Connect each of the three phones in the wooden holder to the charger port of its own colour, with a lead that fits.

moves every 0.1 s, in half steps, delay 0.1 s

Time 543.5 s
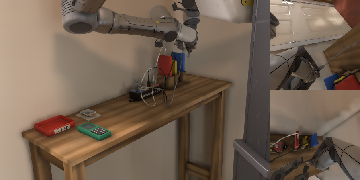C519 R553574584509593465490536593000t517542634i518558635m507548567r489546560e624522525 L547571574505556583402487514005t516465634i517435635m507453579r489456570e455523481

Rt502516494
Rt502516494
Rt502516494
Rt502516494 L500486488
Rt502516494 L501470476
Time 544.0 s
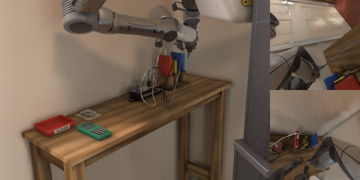C519 R553574584509593465490536593000t517542634i518558635m507548567r489546560e624522525 L547571573505556583402487514005t516464634i517434635m507453580r489457571e455523481

Rt502516494 L521466465506498500500
R500498498t502516494 L547476459514492500500
R500494502506492500500t502516494 L569490464520486501500
R500490508512482500500t502516494 L581498475526484503500
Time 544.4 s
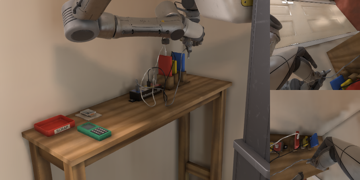C519 R553574584509593465489536593000t517542634i518558635m507548567r489546560e624522525 L553565566502551586401487510005t516464634i517434635m507453580r489457571e456529477

R502486514516474503500t502516494 L580498495530482503500
R499484516518470503500t502516494 L572496516532480503500
R498484514518468501500t502516494 L561490536532480503500
R497484516520468501500t502516494 L552486550532480503500e619544486
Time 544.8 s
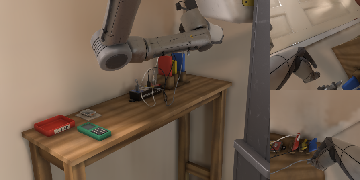C519 R553572588514597479470524592000t517542634i518557635m507548567r489546560e628521525 L569564568488532594401484493005t516464634i517434635m507453580r489457571e478549470

R497484516520468503500t502516494 L548484558534480503500e622532488
R499484516518468503500t502516494 L546484562534480503500e629522486
R500484514518468503500t502516494 L538486565532482503500e614502504
R500482514520468503500t502516494 L530488569530482503500e579470539
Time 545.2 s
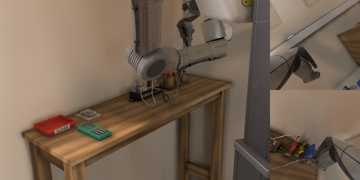C519 R553569593516599497448511585000t517542634i518557635m507548567r489546560e633519525 L578559582473509596404486474005t516464634i517434635m507453580r489457571e504557468

R493486522518470501500t502516494 L518494573528484503500e544440573
R487492530516474501500t502516494 L504494578526486503500e527418593
R477500537512480500500t502516494 L492494570522490503500e525416585
R469508543506490502500t502516494 L490492554516492501500e530428563
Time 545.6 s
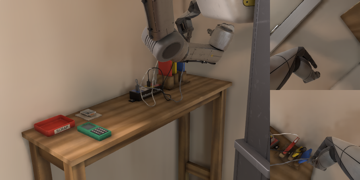C519 R551567599514598512431501572000t517542634i518557635m507548567r489546560e636518526 L581557598461489591409491460005t516464634i517434635m507453580r489457571e516546480

R467508541t502516494 L493490530510496500500
R471510533502500500500t502516494
R481504519t502516494 L498494496500500500500
R492500504t502516494
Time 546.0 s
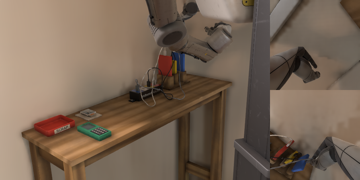C519 R545569608513598514429499570000t517542634i518557635m507548567r489546560e626516528 L580556604459483589410493457005t516464634i517434635m507453580r489457571e520536489

Rt502516494 L500498496
Rt502516494
R500498498t502516494
Rt502516494
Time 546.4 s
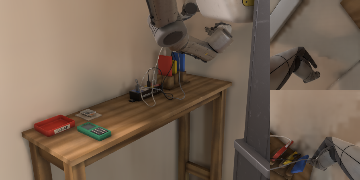C519 R545569608513598515429499570000t517542634i518557635m507548567r489546560e625516528 L580556604459483589410493457005t516464634i517434635m507453580r489457571e520537489

Rt502516494
R496498496t502516494 L496494496
Rt502516494 L496494496
Rt502516494
R498498498t502516494
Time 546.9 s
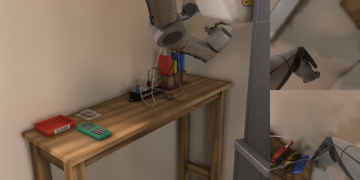C519 R544570608513598515429499570000t517542634i518557635m507548567r489546560e624516528 L579556604459483589410493457005t516464634i517434635m507453580r489457571e520537489

Rt502516494
Rt502516494
R498500496504500500500t502516494
R498502494506502500500t502516494
R498504492508504502500t502516494
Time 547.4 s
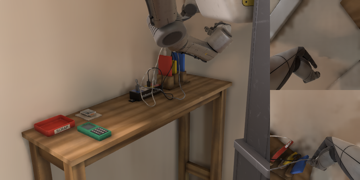C519 R544570609513598516429498571000t517542634i518557635m507548567r489546560e624516528 L579556604459483589410493457005t516464634i517434635m507453580r489457571e520537489

R498504494508502502500t502516494
R498504496506502500500t502516494
R498502496504502500500t502516494
Rt502516494
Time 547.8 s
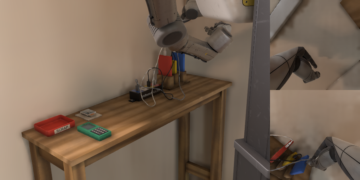C519 R544571608513597520431494572000t517542634i518557635m507548567r489546560e625519526 L580556604459483589410493457005t516464634i517434635m507453580r489457571e520537489

R500498496t502516494
R500498496t502516494
Rt502516494
Rt502516494
R500498498t502516494
R500500498t502516494
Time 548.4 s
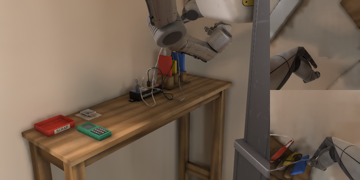C519 R544571608512597521431493572000t517542634i518557635m507548567r489546560e626520526 L579556604459483589410493457005t516464634i517434635m507453580r489457571e520537489

R500500498t502516494
R500500498t502516494
Rt502516494
R498500496t502516494
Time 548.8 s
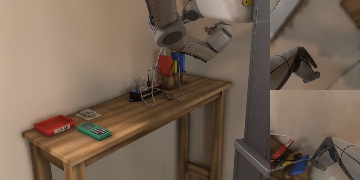C519 R544572608512597521431493572000t517542634i518557635m507548567r489546560e626520526 L579556604459483589410493457005t516464634i517434635m507453580r489457571e520537489

R498502496t502516494
Rt502516494
R498502498t502516494
R498504498t502516494
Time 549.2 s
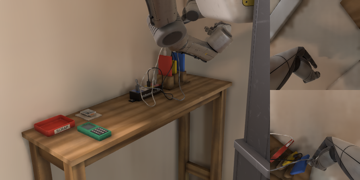C519 R544572608512597521431493572000t517542634i518558635m507548567r489546560e626520526 L579556604459483589410493457005t516464634i517434635m507453580r489457571e520537489

Rt502516494
Rt502516494
Rt502516494
Rt502516494
Rt502516494
Rt502516494
Rt502516494
R498500496t502516494
Rt502516494
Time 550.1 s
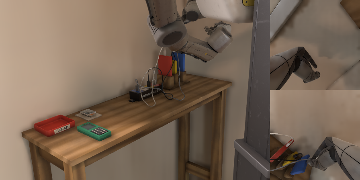C519 R544572608512597521431493572000t517542634i518558635m507548567r489546560e626520526 L579556604459483589410493457005t516464634i517434635m507453580r489457571e520537489

R498500496t502516494
Rt502516494
Rt502516494
R500502496t502516494
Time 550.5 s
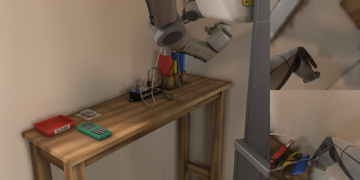C519 R544572608512597521431493572000t517542634i518558635m507548567r489546560e626520526 L579556604459483589410493457005t516464634i517434635m507453580r489457571e520537489

R500504496t502516494e494496504
Rt502516494
R498504498t502516494
R500506498t502516494
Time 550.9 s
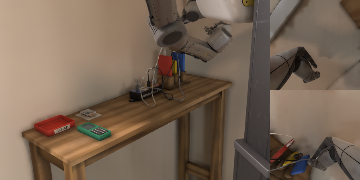C519 R544572608512597521431493572000t517542634i518558635m507548567r489546560e626520526 L579556604459483589410493457005t516464634i517434635m507453580r489457571e520537489

Rt502516494
Rt502516494
Rt502516494
Rt502516494
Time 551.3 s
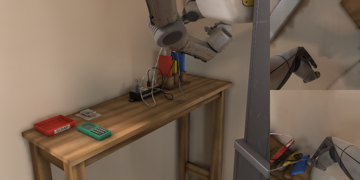C519 R544573608512597521431493572000t517543634i518558635m507548567r489546560e626520526 L579556604459483589410493457005t516464634i517434635m507453580r489457571e520537489

Rt502516494
Rt502516494
R500504498t502516494
R500502498t502516494
R500498496t502516494
R500496496t502516494
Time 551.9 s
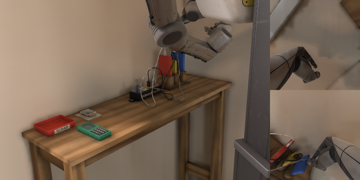C519 R544572608512597521431493572000t517542634i518558635m507548567r489546560e626519526 L579556604459483589410493457005t516464634i517434635m507453580r489457571e520537489

Rt502516494
Rt502516494
Rt502516494
Rt502516494
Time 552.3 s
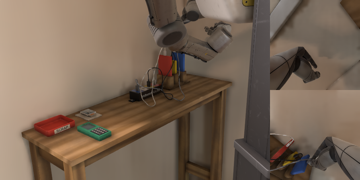C519 R544572608512597521431493572000t517542634i518558635m507548567r489546560e626519526 L579556604459483589410493457005t516464634i517434635m507453580r489457571e520537489

Rt502516494
Rt502516494
R498496498t502516494
Rt502516494
R498496496t502516494
Rt502516494
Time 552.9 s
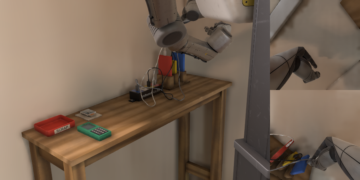C519 R544572608512597521431493572000t517542634i518558635m507548567r489546560e626519526 L579556604459483589410493457005t516464634i517434635m507453580r489457571e520537489

Rt502516494
R498498498t502516494
Rt502516494
Rt502516494
Rt502516494
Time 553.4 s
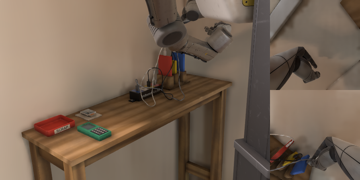C519 R544572608512597521431493572000t517542634i518558635m507548567r489546560e626519526 L579556604459483589410493457005t516464634i517434635m507453580r489457571e520537489

R498498496t502516494
R498500496t502516494
R500502496t502516494
R500502498t502516494
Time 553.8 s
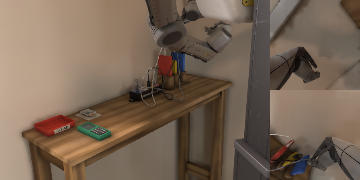C519 R544572608512597521431493572000t517542634i518558635m507548567r489546560e626519526 L579556604459483589410493457005t516464634i517434635m507453580r489457571e520537489

R500502498t502516494
R498504498t502516494
R498506496t502516494
Rt502516494
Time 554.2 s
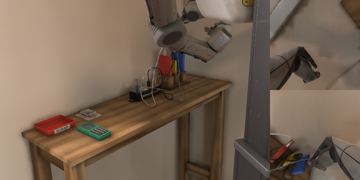C519 R544572608512597521431493572000t517542634i518558635m507548567r489546560e626520526 L579556604459483589410493457005t516464634i517434635m507453580r489457571e520537489

Rt502516494
Rt502516494
R500504498t502516494
Rt502516494
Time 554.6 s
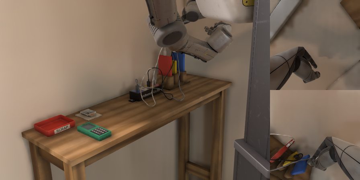C519 R544573608512597521431493572000t517542634i518558635m507548567r489546560e626520526 L579556604459483589410493457005t516464634i517434635m507453580r489457571e520537489

Rt502516494
Rt502516494
Rt502521492i504479491
R500506496t503526488i505474487
Rt503527488
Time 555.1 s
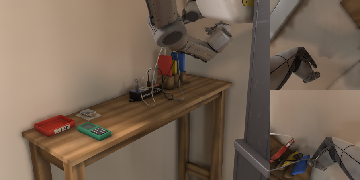C519 R544573608512597521431493572000t517543634i518558635m507548567r489546560e626520526 L579556604459483589410493457005t516464634i517434635m507453580r489457571e520537489

R498508496t503526488
R498510498t503525489
R500510498500500498500t503525489
R500504498t502522490
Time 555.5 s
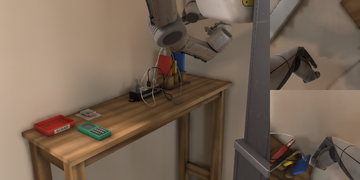C519 R544574608512597521431493572000t518547632i518555634m507548567r489546560e625520526 L579556604459483589410493457005t516464634i517434635m507453580r489457571e520537489

R498500496t502522490
R498500496t502523490
Rt502523489
Rt502523489
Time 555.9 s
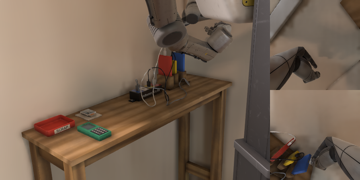C519 R544575608513597521431493572000t518546633i518556635m507548567r489546560e625521525 L579556604459483589410493457005t516464634i517434635m507453580r489457571e520537489

hold
Rt503515493i503484492m500501498r499501498
Rt501506497i501492497m500501497
Rt500498500i501499500m500500498r500501498
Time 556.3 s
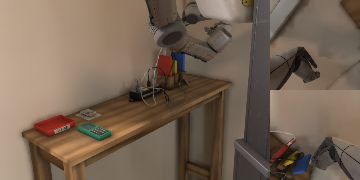C519 R544575608513597521431493572000t518546633i518556635m507549566r489547559e625521525 L579556604459483589410493457005t516464634i517434635m507453580r489457571e520537489

R500494496t499496500i500502501m500499501r500499500 L499498480498502500500
R500490498t498490500i499509501m500499503r501497506 L499502458494506500500e460520489
R498488498t498486501i498515501m500498512r500498507 L498508432490512498500e439534476
R496488496t498487501i498515501m500499510r500498510 L499512410488516498500e431548458
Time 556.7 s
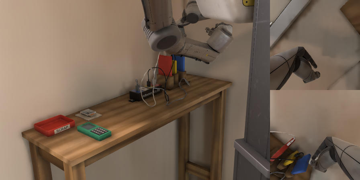C519 R544574608513597521431493572000t517539633i518561636m507548567r489545562e625520525 L580557599462486591409491460005t516464634i517434635m507453580r489457571e516540487

R498488496t499493501r500498507 L491514396486518498500e424554446
R500488496m500500502r500499505 L479510393482522495500e410546443
R510486486m500500502 L459506399480526495500e392528451
R523484471m500500502r500500501 L441504406478526495500e375502462
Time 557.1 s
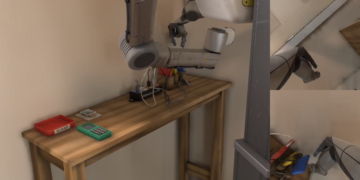C519 R544572608513597521431493572015t515529634i516574637m507547577r489543570e626519526 L578560577476500597403490476005t516464634i517434635m507453580r489457571e498550475

R535484461500506504500t500501500m499500502 L433502410478528497500
R541488455500514508500m499500502 L433500414478528497500
R535500461502524512500 L427500418478528495500
R521510475501530516500 L420500423476526495500
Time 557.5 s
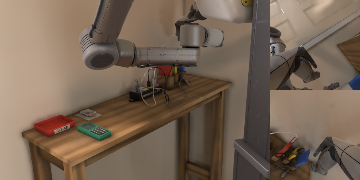C519 R552569600510597521437490577014t515530634i516574637m506547579r489543571e637522523 L565562558497517599400491499005t516464634i517434635m507453580r489457571e470547468

R513516484501532518500m500500501 L410502437478524497500
R510518486501532518500 L400502451482520497500
R513520484501532518500 L395502461484518497500
R513518484501532518500 L395500465486518498500
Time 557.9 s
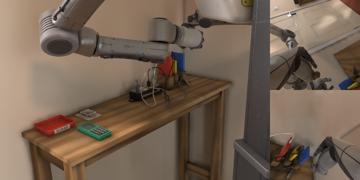C519 R554573596502598520458482589014t515530634i516574637m506547580r489543571e639532516 L546563544514531594402494517005t516464634i517434635m507453580r489457571e444535458

R513516484501532516500 L397500469486516498500
R513518484501534516500e489536472 L403502471486514498500
R513518484503534518500e489534470 L419502477490512498500
R515518484503532518500 L440502484494510498500
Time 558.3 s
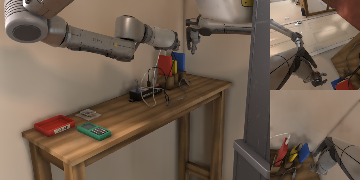C519 R557577593494597522485478596014t515530634i516574637m506547580r489543571e638541509 L525564537526540588404499529005t516464634i517434635m507453580r489457571e428522445

R515518484501532518500 L466500493496506500500
R515518484501532518500 L488500498
R515518484501532516500t500501500
R515518484501532516500
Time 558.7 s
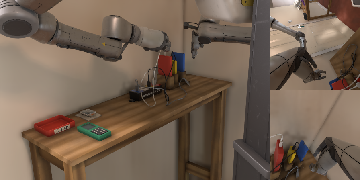C519 R559581590486596525512476596014t515530634i516574637m506547580r489543571e635549501 L519564535530542586405500533005t516464634i517434635m507453580r489457571e424518440

R511518484503532518500
R513518484503532518500
R513518484501532516500e479520475
R513518484501532516500e477518477
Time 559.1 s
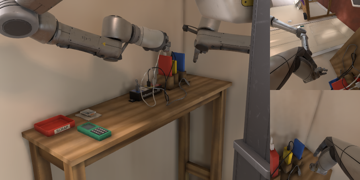C519 R561585588480593531538478590013t515531634i516574637m506547580r489543571e631556494 L519564535529542586405500532005t516464634i517434635m507453580r489457571e424518440

R510522486501534518500e471518475
R504528488501532518500
R496540492501532518500e468506489
R490550498503532518500e468498503
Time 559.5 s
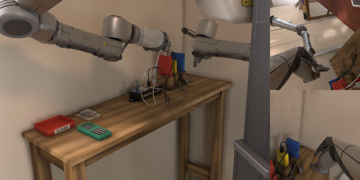C519 R563591585475590537561485578013t515531634i516574637m506547580r489543571e625560488 L519564535529542586405500532005t516464634i517434635m507453580r489457571e424518441

R486554502503532516500e456498501
R484556501501530516500e446500496
R486546500502526514500
R490534498502520510500
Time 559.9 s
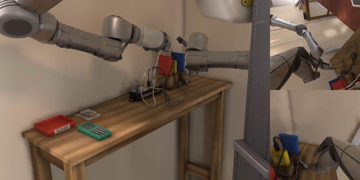C519 R559603586474586544579492561013t515531634i516574637m506547580r489543571e617560487 L519564535529542586405500532005t516464634i517434635m507453580r489457571e424518441

R496518498500510506500
hold
R502498500
hold
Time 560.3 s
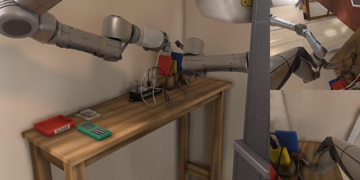C519 R558606586474585546583495556013t515531634i516574637m506547580r489543571e612560486 L519564535529542586405500532005t516464634i517434635m507453580r489457571e424518441

hold
R502498498
hold
R506498498 L506500500
hold
R504498500
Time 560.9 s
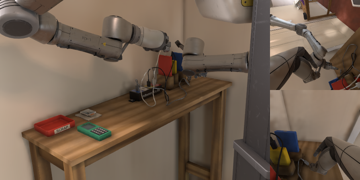C519 R558606586474585546583495556013t515531634i516574637m506547580r489543571e612560486 L519565536529542586405500532005t516464634i517434635m507453580r489457571e425519441

hold
hold
R494506504500502494500i500498499
R488514512502502488500i500496499
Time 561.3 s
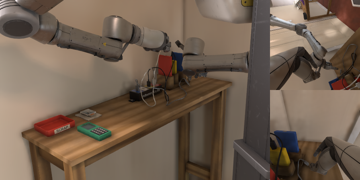C519 R558607587474585546583495556013t515531634i516574637m506547580r489543571e612560486 L519564536529542586405500532005t516464634i517434635m507453580r489457571e425519441

R481522517503502484500t501505499i501492498m500500498r500500499
R479526519503502484500t500501500i500500501m500501500r500500501
R487524518502502488500t500503499i500498499m500500499r500501500
R496518512t502507498i501493498m500500498r500501497
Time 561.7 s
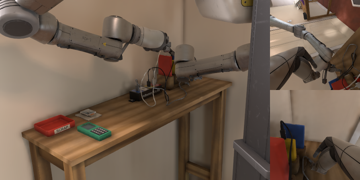C519 R554612591485586548583484554009t516533634i517570636m507547579r489543571e602555491 L519565536529542586405500532005t516464634i517434635m507453580r489457571e425519441

R500508504t500499501i500502500m500500501r500501500
Ri499505501r500499501
Ri499505501 L504498498
Rt500499500i499500500
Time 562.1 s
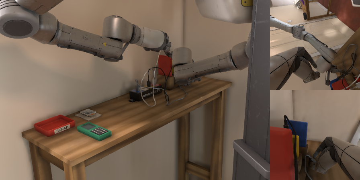C519 R554614592486586548583483554009t516534634i517571636m507547580r489543571e598553492 L519564536529542586405500532005t516464634i517434635m507453580r489457571e425519441

R502500498t500503500i500496500
Rt501504500i500496500
Ri500495500
Rt500503500i500495500
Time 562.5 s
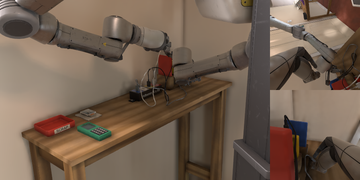C519 R553614592486586548583483554004t516537634i517568636m507547580r489543571e598553492 L519565536529542586405500532005t516464634i517434635m507453580r489457571e425519441

Rt500503500i500495500
Ri501494500
Ri501496498m500500499
Rt500507498i501491497m500500497r500501497
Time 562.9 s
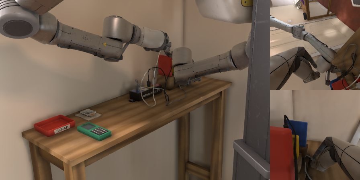C519 R554614592486586548583483554000t517539634i517563636m507547580r489543571e598553492 L519565536529542586405500532005t516464634i517434635m507453580r489457571e425519441

Rt500509497i501492497r500500497
Rt501508497i501494498m500500497r500500497
Rt500505499i501496499m500500497r500500497
Rt500504499m500500497r500500497
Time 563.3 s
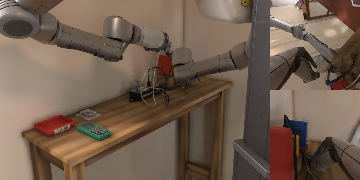C519 R554614592486586548583483554000t517542633i517561635m507548577r489543568e598553492 L519565536529542586405500532005t516464634i517434635m507453580r489457571e425519441

Rt500503499m500500497r500500497
Rt500504499i500494499m500500497r500501497
Rt500505499i500494498m500500497
Rt500505499i501493498m500500497r500501498
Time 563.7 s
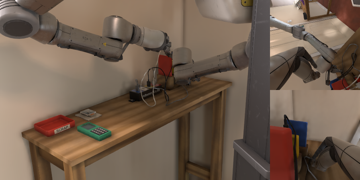C519 R554614592486586548583483554000t517541634i517561636m507548573r489544564e598553492 L519565536529542586405500532005t516464634i517434635m507453580r489457571e425519441

Rt500507498i501493497m500500497r500501498
R502496498t500507498i501493498
R504494498
R504492496
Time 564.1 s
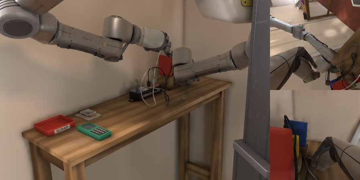C519 R554614592486586548583483554000t517541634i517561635m507548570r489545562e598553492 L519565536529542586405500532005t516464634i517434635m507453580r489457571e425519441

R506488494
R508480492504500506500
R512472488510500512500
R517468485514502514500t500507498i501492497m500501499r500501499
